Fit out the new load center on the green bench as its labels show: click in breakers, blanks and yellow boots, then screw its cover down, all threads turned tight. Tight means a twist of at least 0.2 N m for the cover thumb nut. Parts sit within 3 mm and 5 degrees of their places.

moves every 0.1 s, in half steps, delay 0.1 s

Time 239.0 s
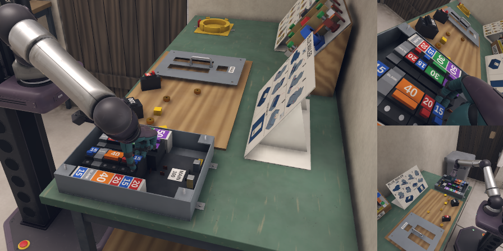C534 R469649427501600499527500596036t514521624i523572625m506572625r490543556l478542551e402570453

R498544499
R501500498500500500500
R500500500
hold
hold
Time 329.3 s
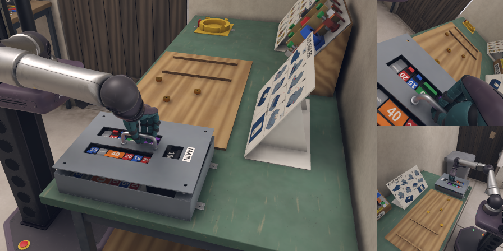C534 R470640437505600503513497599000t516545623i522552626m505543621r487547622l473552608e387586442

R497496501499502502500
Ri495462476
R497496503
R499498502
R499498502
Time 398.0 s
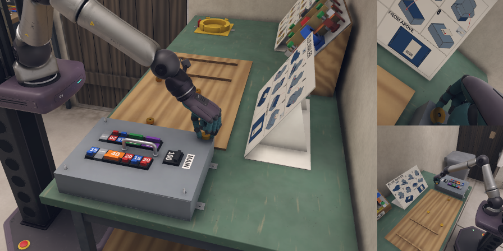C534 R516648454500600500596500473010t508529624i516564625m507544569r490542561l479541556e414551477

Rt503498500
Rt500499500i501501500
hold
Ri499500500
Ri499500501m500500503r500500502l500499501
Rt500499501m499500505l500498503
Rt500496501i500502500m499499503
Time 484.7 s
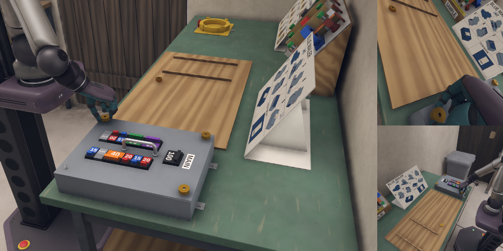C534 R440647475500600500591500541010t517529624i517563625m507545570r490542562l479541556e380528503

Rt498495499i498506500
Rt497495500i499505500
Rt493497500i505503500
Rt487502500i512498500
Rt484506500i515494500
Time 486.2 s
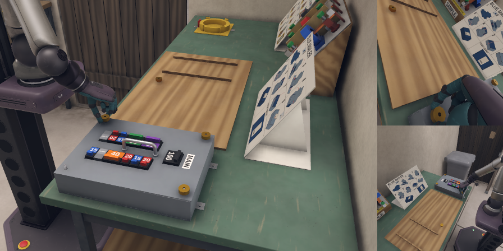C534 R440647475500600500591500541006t507530625i525558625m507545570r490542562l479541556e379528503

Rt511519493i495487494
Rt509520493i497485494
hold
Rt500499499i496503500
Rt498496499i497506500
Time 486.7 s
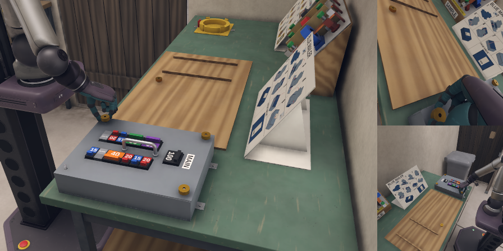C534 R440647476500600500591500541008t519530624i517562625m507545570r490542562l479541556e380528503

Rt498495499i498507500
Rt495497500i502504500
Rt489500500i509500500
Rt484504500i514496500
Rt485507500i514493500
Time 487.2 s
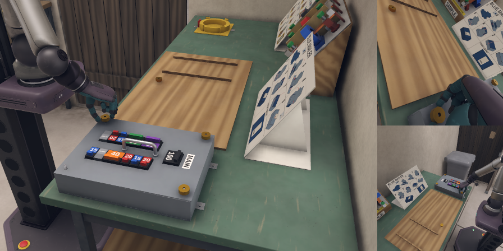C534 R440647475500600500591500540017t513525624i518568625m507545570r490542562l479541556e380528503

Rt493509500i507492499
Rt504513500i498488498
Rt512516498i492484495
Rt514517497i492484495
Rt516512498i494489496
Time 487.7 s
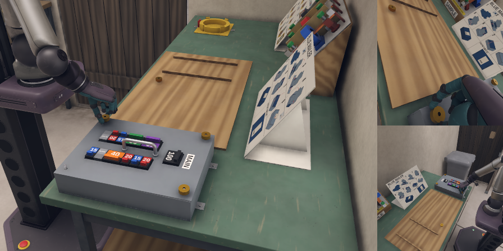C534 R440647475500600500591500540002t501534624i529556624m507545570r490542562l479541556e379528503

Ri494489495
Rt516513496i493489494
Rt516515495i493488494
Rt515516494i493487494
Rt514518494i494486494
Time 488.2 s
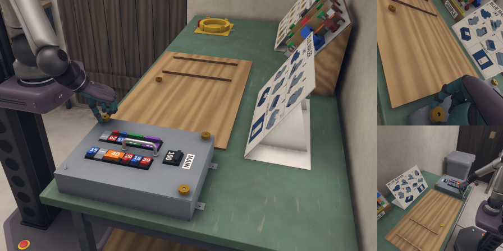C534 R440647475500600500591500540006t506531625i525559625m507545570r490542562l479541556e380528503

Rt512519493i495485494
Rt511520493
hold
Rt502498499i499503500
Rt500495499i499506500
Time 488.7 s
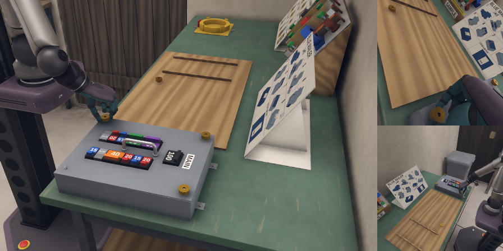C534 R440647475500600500591500541010t517529624i515563625m507545570r490542562l479541556e380528503

Rt499496499i501505500
Rt493498500i507503500
Rt487503500i513498500
Rt484507500i515494500
Rt489509500i510492500
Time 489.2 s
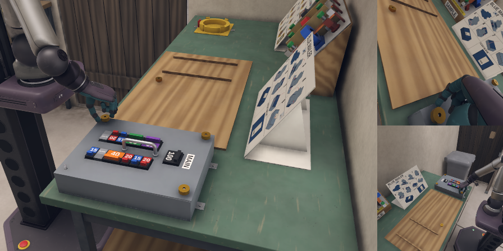C534 R440647475500600500591500541016t510525624i522568625m507545570r490542562l479541556e380528503

Rt499511500i501490499
Rt509515498i493485496
R500500500t514517497i491483494
Rt515512499i493488496
Rt515511498
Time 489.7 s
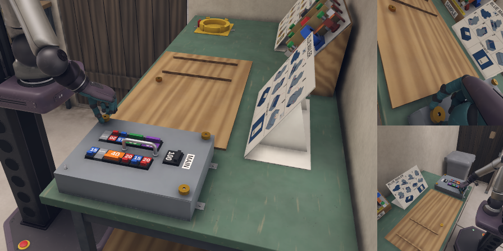C534 R440647475500600500591500540002t502534624i528557624m507545570r490542562l479541556e379528503

Rt515512497i493489495
Rt515514496i494488494
Rt515516494i494487493
Ri495486494
Rt513519493i495485494
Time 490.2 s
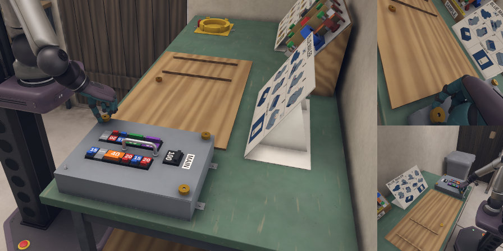C534 R440647475500600500591500541008t507530625i524560625m507545570r490542562l479541556e380528503

Rt512520493
hold
Rt504500499i497502500
Rt503497499i498505500
R497500501t502496500i499505500
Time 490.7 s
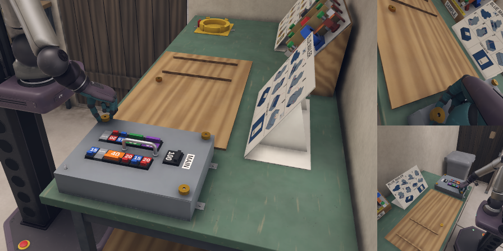C534 R440647475500600500591500541011t515528624i516564625m507545570r490542562l479541556e380528503

Rt496498500i504503500
Rt489501500i511500500
Rt484506500i514495500
Rt486508500i513493500
Rt495509500i505491499
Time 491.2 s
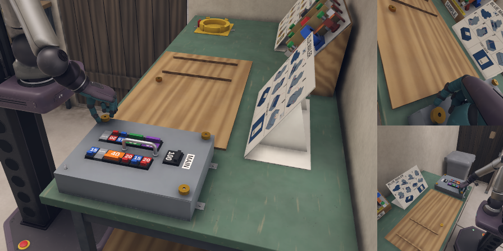C534 R440647475500600500591500540014t506526624i525567625m507545570r490542562l479541556e380528503

Rt506513499i497487497
Rt513516497i491483494
Rt516512498
Ri493489496
Ri493489495
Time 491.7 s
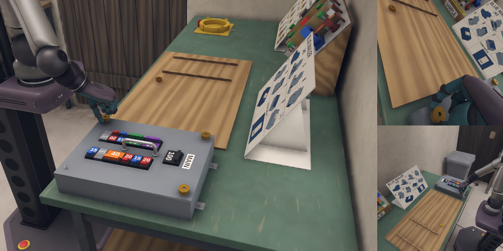C534 R440647475500600500591500540002t503533624i529556624m507545570r490542562l479541556e380528503

Rt514514496
Rt514516495i494488494
Rt514517494i494487494
Rt513518493i494486494
Rt511520493i495485494
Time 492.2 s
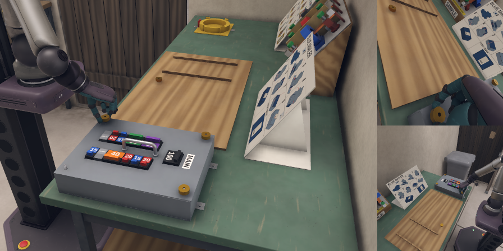C534 R440647475500600500591500541008t510529625i523560625m507545570r490542562l479541556e380528503

Rt509520493
Rt502500499i497502500
Rt499497499i498505500
Rt498495499i498506500
Rt496497500i501504500
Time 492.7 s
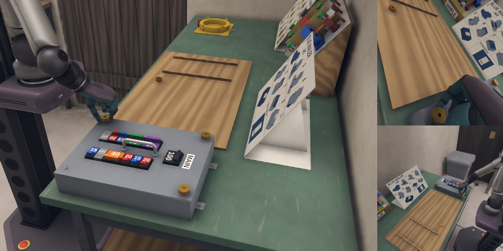C534 R440647475500600500591500541012t518527624i515565625m507545570r490542562l479541556e380528503

Rt491499500i508501500
Rt485504500i514497500
Rt485508500i515493500
Rt491509500i509492500
Rt501511499i499489498
